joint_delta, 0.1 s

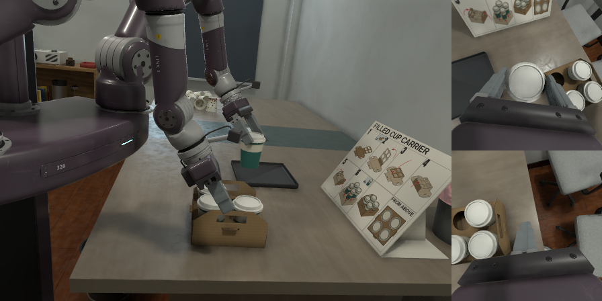R joints -60 46 6 119 53 -26 159, 347 149 153, 51 19 -84, 42 -90 6, 0. L joints 76 31 21 108 75 41 30, 291 519 207, 64 -6 -77, -10 -100 0, 78. Torso joints 744. Base. Camera 549 -488 493, -31 90 -31, 93 35 10

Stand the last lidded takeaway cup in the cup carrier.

R500505503496492497509500 L463456523563531495439496 T504 B500500500
